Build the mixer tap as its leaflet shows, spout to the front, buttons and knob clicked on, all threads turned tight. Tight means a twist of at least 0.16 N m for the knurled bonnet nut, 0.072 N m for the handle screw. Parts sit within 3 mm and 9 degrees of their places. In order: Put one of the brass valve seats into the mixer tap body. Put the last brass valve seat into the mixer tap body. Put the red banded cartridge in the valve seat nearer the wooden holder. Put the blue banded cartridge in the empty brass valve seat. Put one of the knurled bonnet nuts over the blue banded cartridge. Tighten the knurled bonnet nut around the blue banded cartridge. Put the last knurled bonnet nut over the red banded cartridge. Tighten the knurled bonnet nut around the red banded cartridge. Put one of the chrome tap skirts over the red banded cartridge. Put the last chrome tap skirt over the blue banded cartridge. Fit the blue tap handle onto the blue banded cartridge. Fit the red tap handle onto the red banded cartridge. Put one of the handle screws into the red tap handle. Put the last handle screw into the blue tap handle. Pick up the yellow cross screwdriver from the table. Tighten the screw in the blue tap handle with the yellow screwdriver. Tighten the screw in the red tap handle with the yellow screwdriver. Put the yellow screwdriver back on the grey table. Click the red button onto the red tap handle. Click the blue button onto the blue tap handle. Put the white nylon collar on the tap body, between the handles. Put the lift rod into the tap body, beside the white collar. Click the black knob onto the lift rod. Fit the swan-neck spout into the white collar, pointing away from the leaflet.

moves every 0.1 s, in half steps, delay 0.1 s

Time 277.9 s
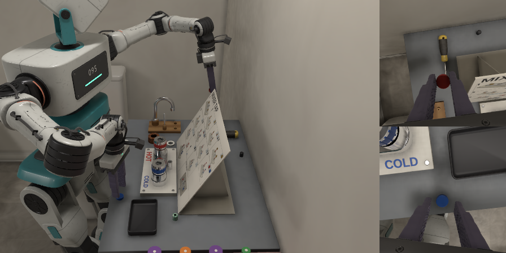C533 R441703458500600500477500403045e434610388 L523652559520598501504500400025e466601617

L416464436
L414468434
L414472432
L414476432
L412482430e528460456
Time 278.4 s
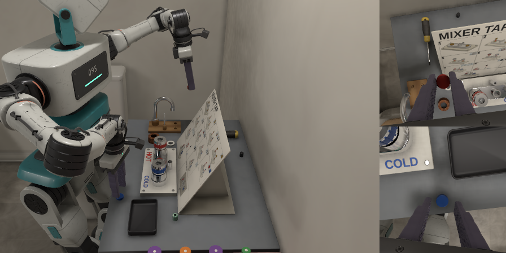C533 R441703458500600500477500403045e434610388 L500643542520598501504501400025e470596612

L412490430
L412498428
L418516430498502502500
L428536434
L446560446e532494434
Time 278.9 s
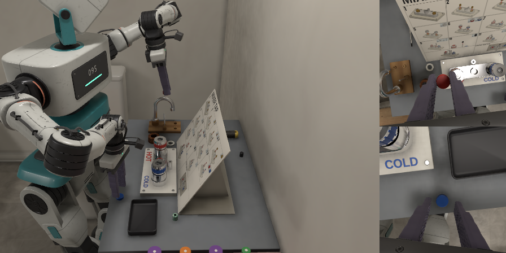C533 R441703458500600500477500403045e434610388 L478641523520598501504501400025e479585596

L466580462e528512448
L488598476e526536466
L502606486e524552478
L510602494e518556488
L514592498
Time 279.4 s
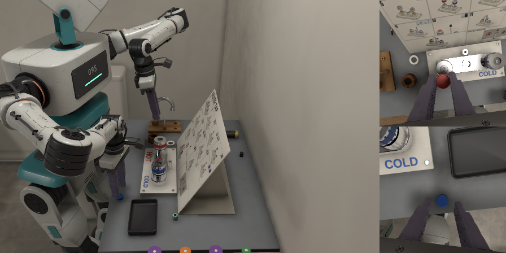C533 R441703458500600500477500403045e434610388 L470664514519598501504500400025e487591583

L512572500
L510550500
L506526500
hold
L500500500
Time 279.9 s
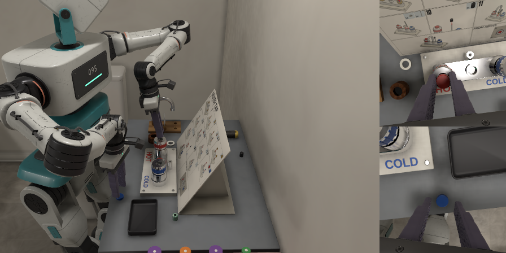C533 R441703458500600500477500403045e434610388 L473681514519598500503500400025e489601582

hold
L500502500
L502508500
L504514502
L504518502
L500518500
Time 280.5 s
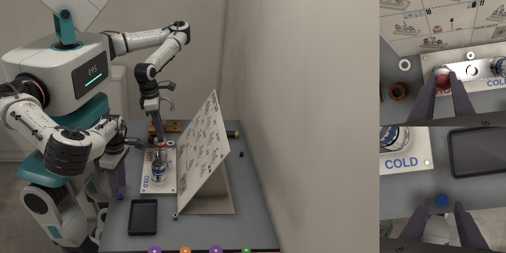C533 R441703458500600500477500403045e434610388 L474682514519598500503500400025e489602582

L500514500
L500512500
L500512500
L500514500
hold
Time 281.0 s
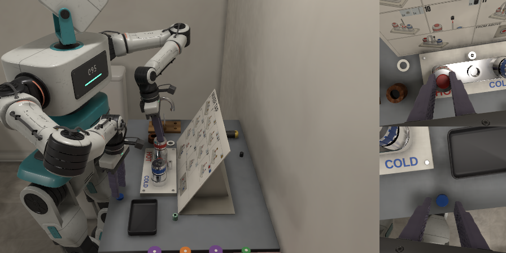C533 R440703458500600500477500403045e434610388 L474685514519598500503500400026e489604582

hold
L502506502
L502500502
L500494500
L500490500
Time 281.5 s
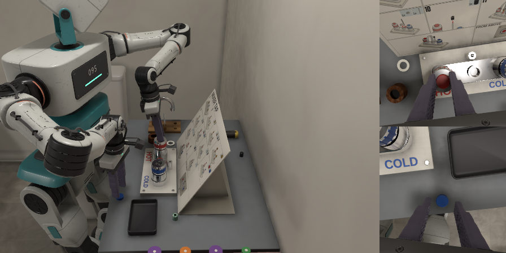C533 R441703458500600500477500403045e434610388 L474685514519598500503500400025e489604582

hold
hold
R498518500 L502490500500500500512
R498536502
R498536502
R500528500
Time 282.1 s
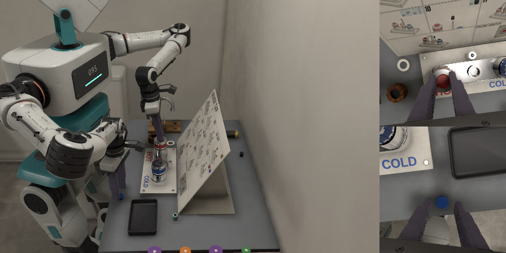C533 R440707458500600500478500403045e435612388 L474685514518598500503500400025e489604582

R500516500
R500506500
hold
R498500500500500500460
R500500500500500500460
R500500500500500500460
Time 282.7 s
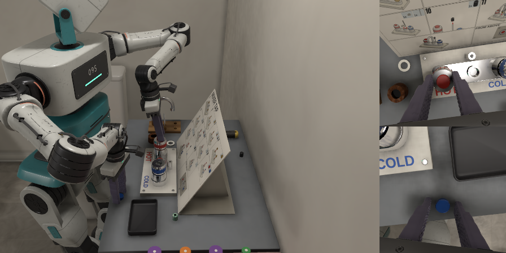C533 R440710458500600500477500403045e435615389 L474684514519598500503500400038e489603582

hold
R500500500500500500468
hold
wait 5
R502472502 L500482502
R508442504 L502466506500500500516
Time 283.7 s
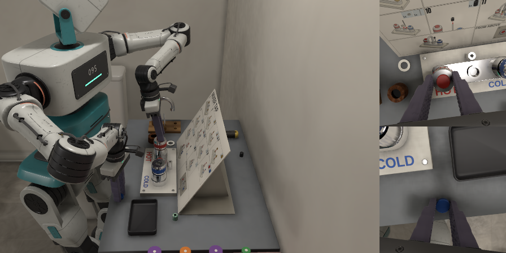C533 R440711458500600500477500403025e435615389 L474684514519598500503500400038e489603582

R526420514e506446508 L508468528500506504500
R544414524e514442516 L516482554500514510500
R558416534e520446526 L524504576500522516500
R568426538e526458536 L526526588502524518500
R578438542e530466542 L522552584504522516500
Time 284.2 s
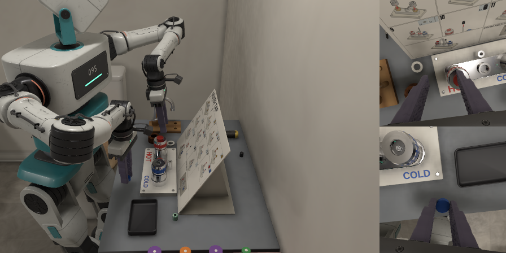C533 R449690463500600500477500403025e437602392 L477679525512599499494500400054e481602599

R582450544 L520572572504520514500
R582466544 L514586550502514510500
R574484540 L510588532502508504500
R550506528 L504570516502504502500e502518500
R528520514 L502548504
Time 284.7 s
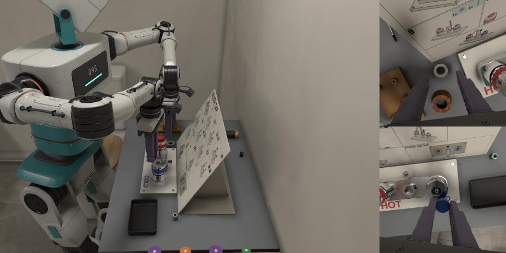C533 R470679475499600500478499403025e446597405 L482698542500600500478500402054e471611613

R512516504 L502522500
L498506500
R500502500
L500500500
hold
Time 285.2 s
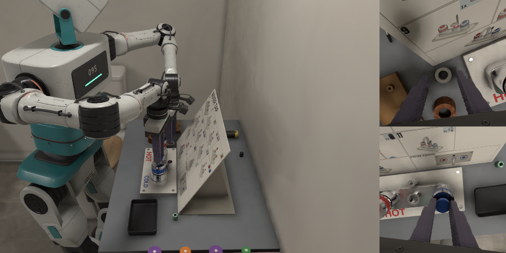C533 R474681477500600500477500403025e448599408 L482705542500600500478500402054e471613612

hold
R498508500
R496516500
R498518500
R498516500
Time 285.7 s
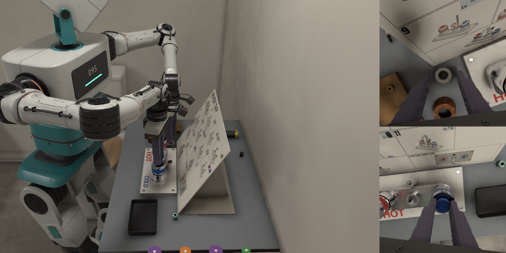C533 R474684476500600500477500403025e448600408 L482705542500600500478500402054e471613612

R500514500
R500512500
R500512500
R500514500
hold
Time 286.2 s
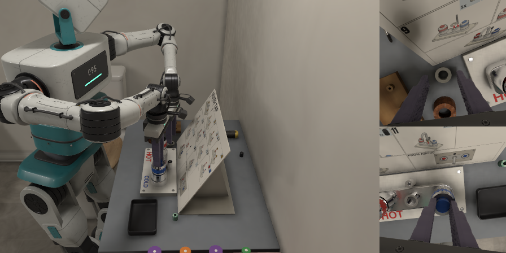C533 R473686477500600500477500403025e448602408 L482704542500600500478500402054e471613612

hold
R500508500
R500502500
R500496500
R502492500
R502490500
hold
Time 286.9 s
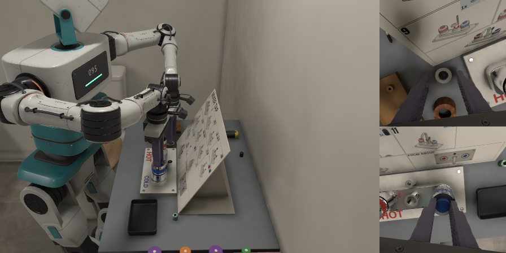C533 R474686477500600500477500403025e448602408 L482705542500600500478500402054e471613613

hold
R500490500500500500512 L498516500
L496532500
L496534500
L498526500
L498516500
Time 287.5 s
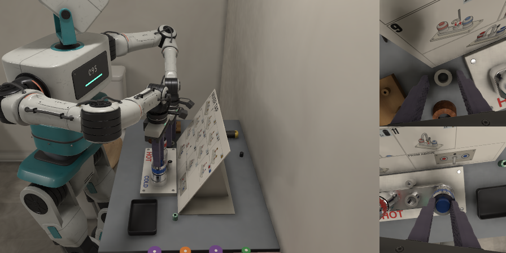C533 R474685477500600500477500403038e448601408 L482710542500600500478500402054e472615611

hold
hold
L500498500498500500477
R500502500
hold
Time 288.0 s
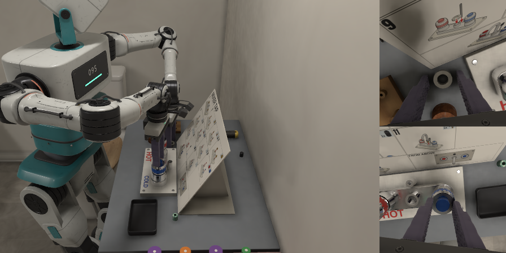C533 R474684477500600500477500403037e448601408 L481712542500600500478500402054e472616611

hold
hold
hold
hold
L500500500502500500495
hold
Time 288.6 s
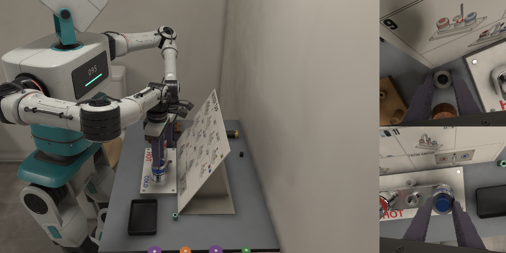C533 R474685477500600500477500403037e448601408 L481712542500600500478500402034e472616612

hold
hold
R500482498 L500474500
R496466492e492476492 L500446498
R486468474e480472472 L500420496500502500500
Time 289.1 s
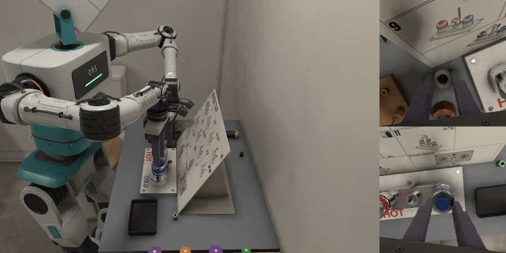C533 R474682476500600500477500403037e448601407 L482708542500600500478500402034e472615612

R476478450e468484452 L498408492500504500500
R466488426e452494430 L496406476500506500500
R458494410e438500420 L492414458500508500500
R458498406e430500422 L488432436502510502500
R460500414e428502430 L484450420502512502500
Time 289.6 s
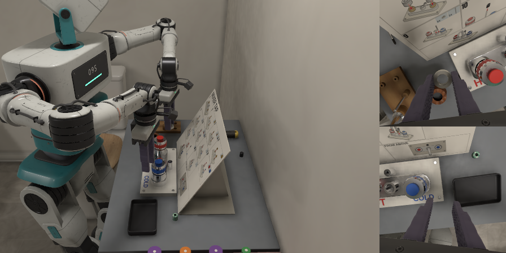C533 R465678459500600500477500403037e437597393 L480684535501600500473500404034e472606611

R470502434e442502450 L482464408500514500500
R480502456 L482476402498514500500e552474402
R490500480 L482490400498514502500e546484396
R496502494 L482500400498512500500e538494396
L484518412498512500500e528506406
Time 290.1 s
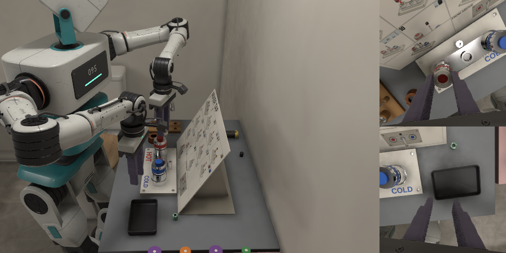C533 R459678446500600500478500403037e424597381 L475677510500600501461501408034e487599586

R500500500 L486534428498512500500e518512420
L492552452498510500500e512526448
L496562476498506500500
L498556492
L500542498
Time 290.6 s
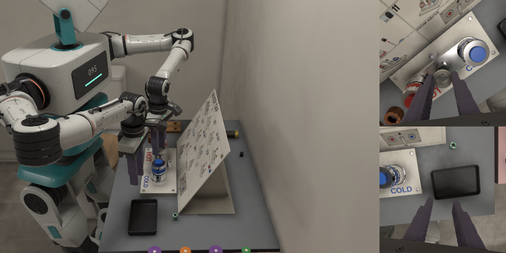C533 R459678446500600500477500403037e424597381 L473689496500600501453500411034e492604566

L500522500
L500508500
hold
hold
L502506500
L504514498
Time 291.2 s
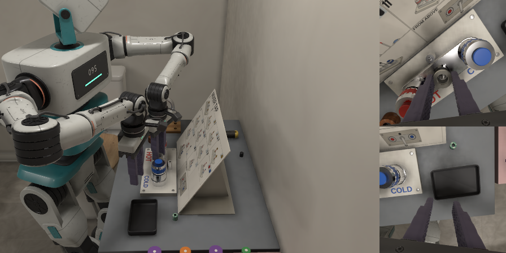C533 R459678446500600500477500403037e424597381 L473693495500600500453500411034e493608566

L504518498
L502516500
L500510502
L498504500
hold
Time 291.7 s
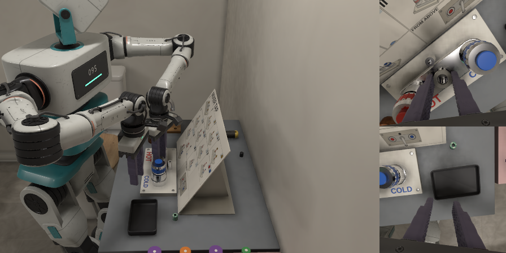C533 R459678446500600500477500403037e424597381 L473697495500600500454500411034e493610565

hold
L500500500500502500512
hold
L500500500500500500500
hold
hold
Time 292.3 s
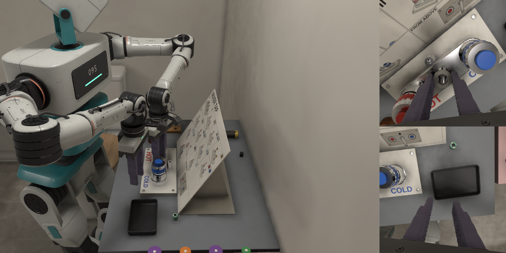C533 R459678446500600500477500403037e424597381 L473697495500600500453500412035e493610565

hold
L500496500
L500474500
L500446504500496500500
L500426514500480500500
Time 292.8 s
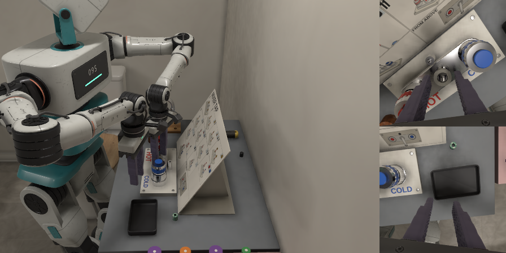C533 R459678446500600500477500403037e424597381 L473693495500600500453500412046e493609565

L502420528500464500500
L502430554500448500500e484456562
L500444580502438500479
L500458596502434502500
L500468602500434502500
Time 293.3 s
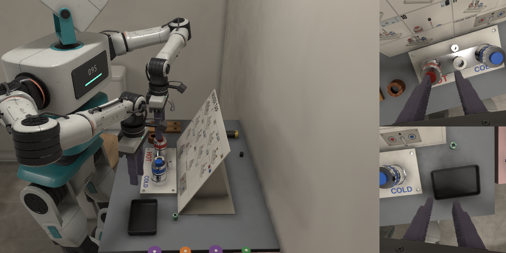C533 R459678446500600500477500403037e424597381 L473675509501600500495500400046e489598580

L502474606502436500500
L502478608502436500500
L500484608502436502500
L500488610502436502500
L502492610502436500500
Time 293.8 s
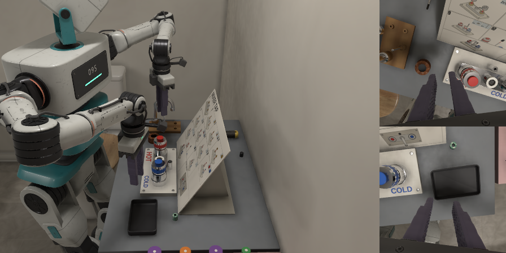C533 R459678446500600500477500403037e424597381 L473668538500600499553499415025e472600611

L502498608502434500500
L500510604504430502500
L502524594504430502500
L502544566502442500500
L500558540502460500500
